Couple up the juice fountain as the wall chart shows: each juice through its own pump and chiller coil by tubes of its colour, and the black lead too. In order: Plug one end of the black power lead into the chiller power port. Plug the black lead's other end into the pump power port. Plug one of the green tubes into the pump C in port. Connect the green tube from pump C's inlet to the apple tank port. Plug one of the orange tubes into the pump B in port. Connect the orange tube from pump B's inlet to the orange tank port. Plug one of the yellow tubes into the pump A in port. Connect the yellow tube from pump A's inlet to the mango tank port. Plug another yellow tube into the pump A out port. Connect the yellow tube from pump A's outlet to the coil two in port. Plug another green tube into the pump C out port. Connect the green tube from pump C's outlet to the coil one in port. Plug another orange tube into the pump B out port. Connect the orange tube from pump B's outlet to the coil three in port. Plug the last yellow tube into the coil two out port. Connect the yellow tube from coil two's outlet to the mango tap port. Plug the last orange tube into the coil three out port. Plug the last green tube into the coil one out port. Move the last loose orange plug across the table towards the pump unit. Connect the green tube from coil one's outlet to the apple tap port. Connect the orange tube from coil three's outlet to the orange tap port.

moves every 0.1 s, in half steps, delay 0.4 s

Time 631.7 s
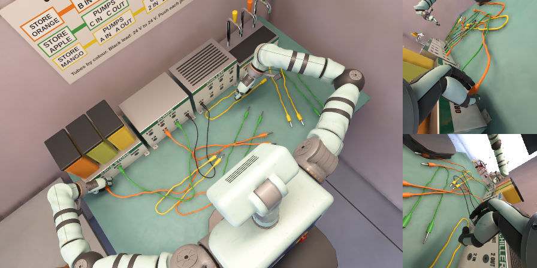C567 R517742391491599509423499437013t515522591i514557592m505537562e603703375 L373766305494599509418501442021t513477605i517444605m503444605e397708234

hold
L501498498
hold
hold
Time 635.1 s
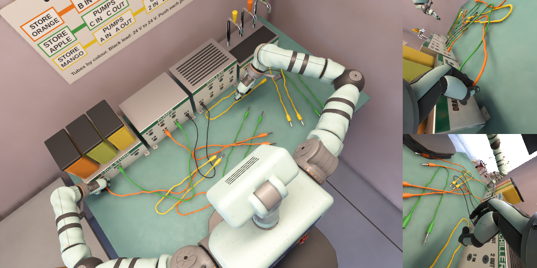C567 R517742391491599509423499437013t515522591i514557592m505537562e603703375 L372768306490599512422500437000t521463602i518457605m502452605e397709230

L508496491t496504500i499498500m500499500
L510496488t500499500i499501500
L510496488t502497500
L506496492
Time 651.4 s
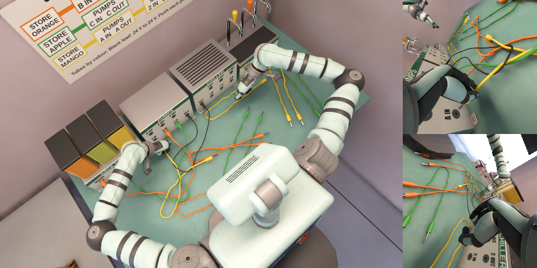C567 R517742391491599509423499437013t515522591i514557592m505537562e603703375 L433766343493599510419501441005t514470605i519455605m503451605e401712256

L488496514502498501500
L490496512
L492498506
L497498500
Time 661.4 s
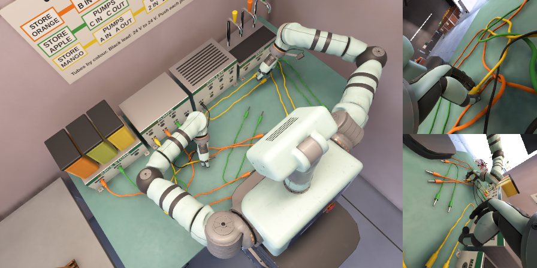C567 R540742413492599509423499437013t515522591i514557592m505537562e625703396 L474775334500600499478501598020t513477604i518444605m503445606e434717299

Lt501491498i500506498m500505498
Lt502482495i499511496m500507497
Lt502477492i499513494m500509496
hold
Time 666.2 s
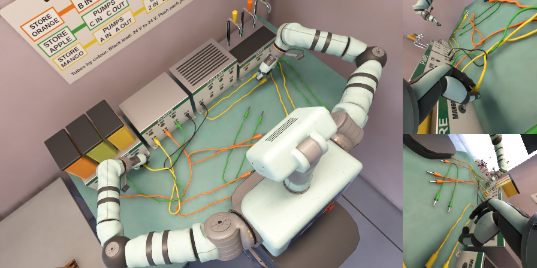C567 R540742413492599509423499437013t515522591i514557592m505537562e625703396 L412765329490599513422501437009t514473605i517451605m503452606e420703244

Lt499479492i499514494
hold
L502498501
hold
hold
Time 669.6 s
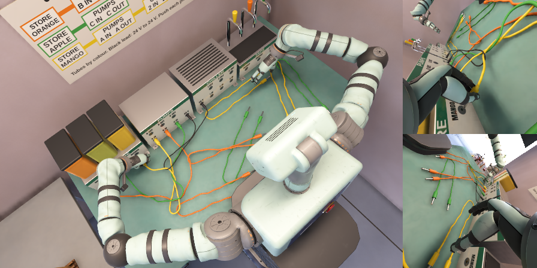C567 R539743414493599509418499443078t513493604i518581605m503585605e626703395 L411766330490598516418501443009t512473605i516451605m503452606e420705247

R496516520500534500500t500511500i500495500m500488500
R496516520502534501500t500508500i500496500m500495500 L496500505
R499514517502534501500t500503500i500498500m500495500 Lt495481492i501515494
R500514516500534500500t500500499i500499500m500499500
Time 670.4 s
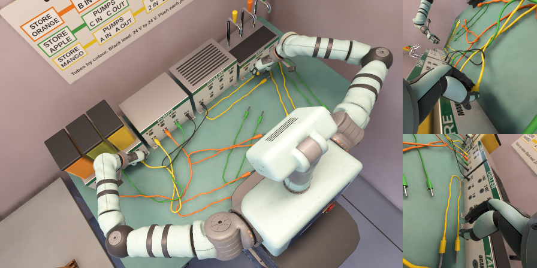C567 R538751423498599511400499492023t513521605i518557605m504558605e629702394 L408766334490598519412500452008t514472605i516451605m503452606e419708252

R499516517500534500500t500499500i500501500m499500500
R497516519501534498500m500501500
R497514519501534498500
R497516519502534501500
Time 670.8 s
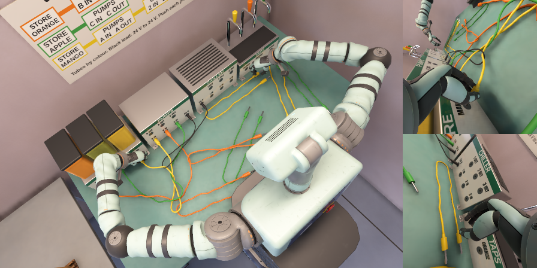C567 R537755427501599510402499519019t513524604i517554605m504555605e628702394 L408766334489598519412500452009t514473605i518450606m504452606e419708252

R497516519502536501500
R499516517500536500500 Lt494480492
R499516517500534500500
R499514517500532500500
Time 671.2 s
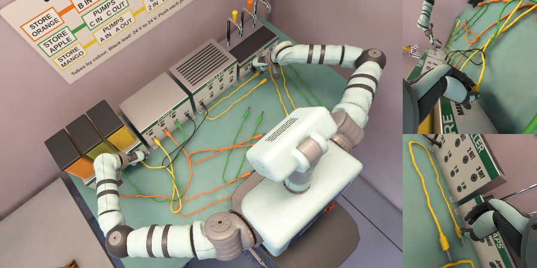C567 R537759431504599510411500545018t513524604i518554605m503555605e625706396 L408766334489598519412500452009t514473605i517450606m504452606e419708252

R498512514500524500500
R498508509500516500500
R499506507500508500500m499505501
Rm499506501
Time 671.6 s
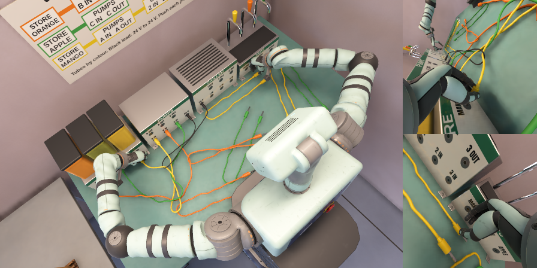C567 R536764436506600508428499570020t513523604i518555605m504555605e622711397 L408766334489598519413500452009t514473605i517450606m504452606e419707252

Rm499508502
R499500504498500499500m499509502
Rm499510502
Rm499511501
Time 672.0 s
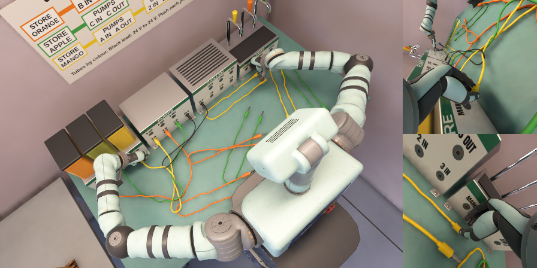C567 R536766438507600507438499578017t513523604i518555605m504550604e619714398 L408766334489598519413500452009t514473605i517450606m504452606e419708252

hold
Rm499512501 L500500503
Rm499512502 L499500504
Rm499513502
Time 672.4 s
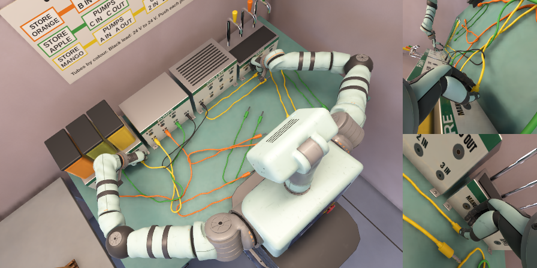C567 R536766438506599508438498579017t513523604i518555605m504551605e619714398 L408766333489598519413500452009t514473605i517450606m504452606e419708252

hold
Rm499513502
hold
Rm500513501 L498498506
L495498509t493480492
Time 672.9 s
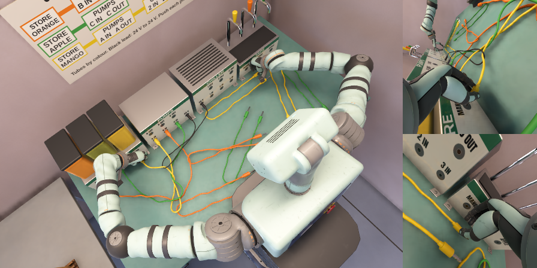C567 R536766438506599508438497579018t513523604i518555605m503553605e619714398 L408766334489598519413500452009t514473605i517450606m504452606e419708253

Rm500513501 L494500510
Rm499513501 L493500512
L494500510
L496500507i499516493
Rm499513501
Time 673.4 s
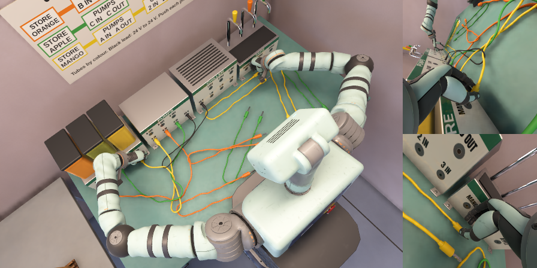C567 R537766438506599508439497579019t513523604i518555605m504555605e620714398 L408766334489598519413500451009t514473605i517450606m504452606e419708253

hold
hold
Lt495487495i501511496m500504498
Rm499513501 L497500503t499497499i501502499m500501499
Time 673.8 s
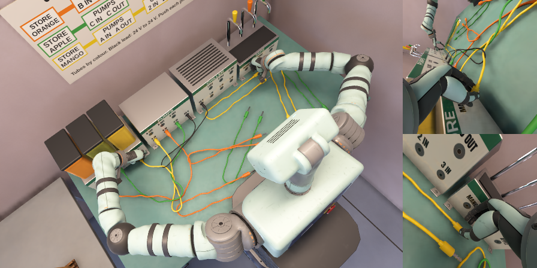C567 R537766437506599508439497579020t513523604i518555605m504555605e620714398 L407766335489598519413500452009t514473605i517450606m504452606e419708255

Lt500501500i500499500m500499500e499492504
Lt500501500i499499500m500499500
Lt499502500i499498500m500498500
Lt499502500i499498500m500497500
L503500500498496499500t499505500i500495500m500493500
L505498497497490497500t499503500i501496500
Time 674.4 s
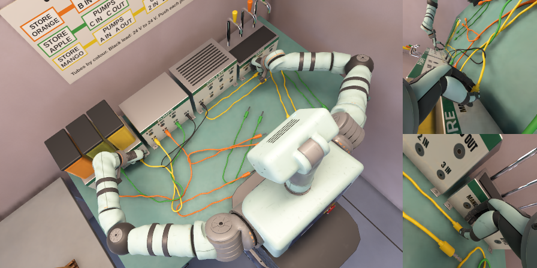C567 R537766437506599508439497579020t513523604i518555605m504555605e620714398 L407766335489598519412500452011t515474605i517449606m504451606e419708255

L509498492497484497500t499501500
L510500491495478496500i502499500
L509500492497482495500
L507500495498488496500
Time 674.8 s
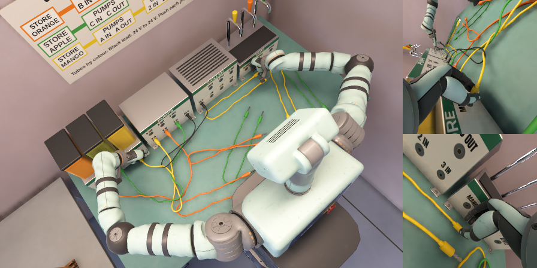C567 R537766437506599508439497579020t513523604i518555605m503555605e620714398 L407766335490598518413500451018t514477605i516446606m504447606e419707255

hold
L500500500498498499500
L499498502
Rm499514501
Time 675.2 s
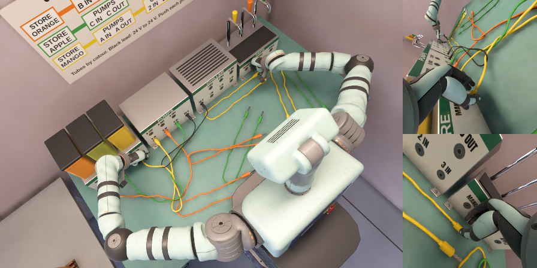C567 R537766437506599508439497579020t513523604i518555605m503555605e620714398 L409766333490598515421501439022t513478605i518443606m504443606e419705250

hold
hold
R495506509 L497502503t500493500i500507500m500506500
R495516509
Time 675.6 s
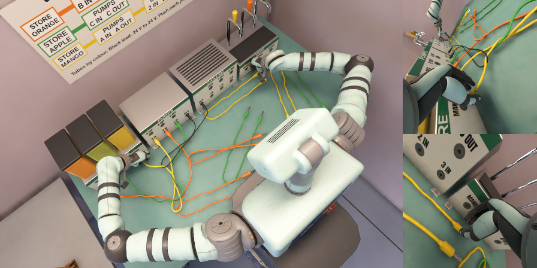C567 R537766437506599508439497579020t513523604i518555605m503555605e620714398 L410766332490599514423501437022t513478605i518443606m504443606e419705249

R494534510 Li500508499m500506499
R494544510495498496500 Lt500494499i500508499m500506499
R494536511 Lt500494500m500506500
R492526509 Lt500499500i500505500m499500500
Li500505499m500499499
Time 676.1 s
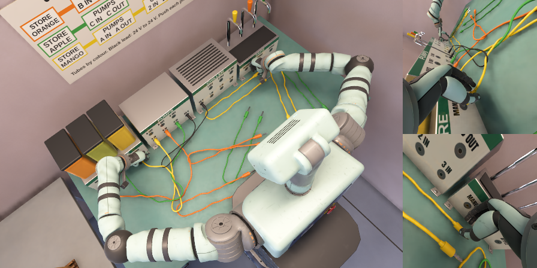C567 R536767437506599509439496579020t513523604i518555605m503556605e620715398 L410766332490599514422501437016t513475605i518446606m504446606e419705250

Rm501513500 L496502505i500506499
L492502509t500489497i499505498m500503499
Rm501513501 L488502514t501478492i498512495m500507498
L484500516t502469486i497518490m500510496
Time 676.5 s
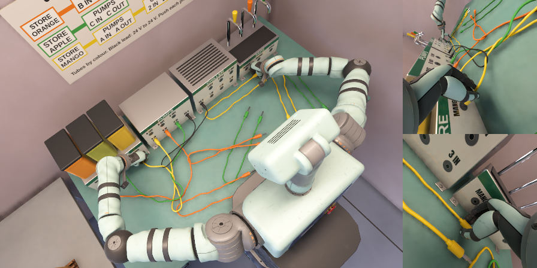C567 R537773437506599510439496579020t513523604i518555605m503556605e619719397 L410766332490599514422501437007t513471606i518454606m504451606e419705250

R492506509m501513501 L482500522t503465481i497523487m501512495
L480502525t503462477i497526484m501513493
Rm502511501 L479502525t502460474i496528483m501514493
L482502521t501459472i496529481m499515492
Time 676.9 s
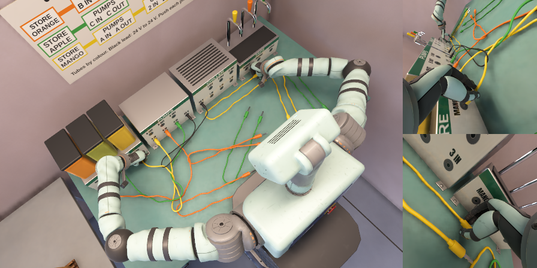C567 R537774437505599510439495579020t513523604i518555605m503555605e619719397 L409766333491599513422501437005t515471605i518455606m503451605e419706251

hold
Rm501510501 Lm496514493
Rm501509501
hold
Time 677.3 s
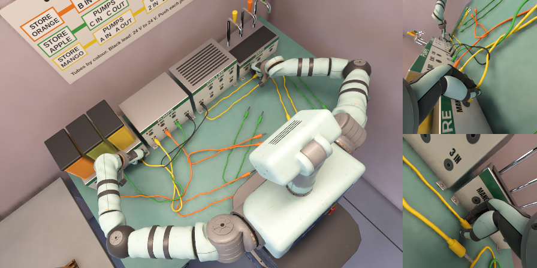C567 R537774437506599510439496579021t513523604i518555605m503557605e619719397 L407766335491599513422501437003t520469605i519455606m506452605e419707254

hold
Rm501508500
Lt500459473i496529482
Rm501508500 L492502509t499466480i497523487m496511494
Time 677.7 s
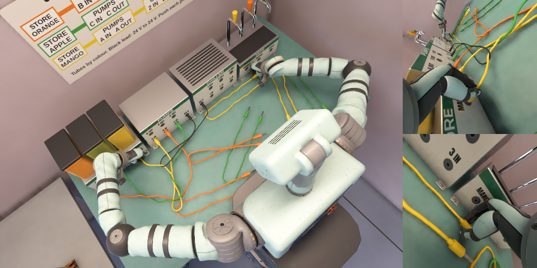C567 R537774437506599509439496579021t513523604i518555605m504557606e619719397 L407766336491599513422501438003t521469605i519455606m508452605e419707254

L495502506t495486494i499507496m496503498
Lt492505499i499493499m497494500
Lt492509500i499489500m499492501
Lt492509500i499489500m499492501
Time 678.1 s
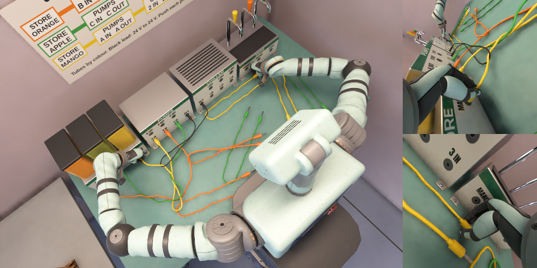C567 R537774438506599509439496579020t513523604i518555605m504556605e619719397 L407766336491599513422501438003t521469605i519455606m508452605e419707254

L498500506t492507500m499496501
L502502501t497503500i500498500
Rm500511502 L504502495t501500500i500501500
Rm500512502 L505500494
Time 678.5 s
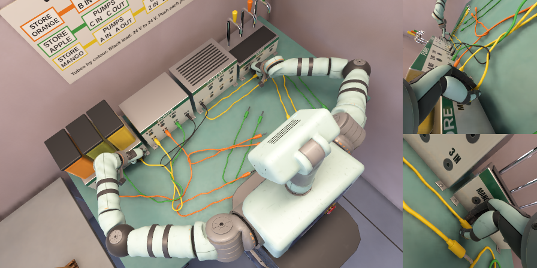C567 R537774438506599509439496579019t513523604i518555605m504554605e619719397 L407766336490599513422501437013t518473604i518449605m504447605e419707254

L505500494
Rm500512501 L504502498
Lt500499500
hold
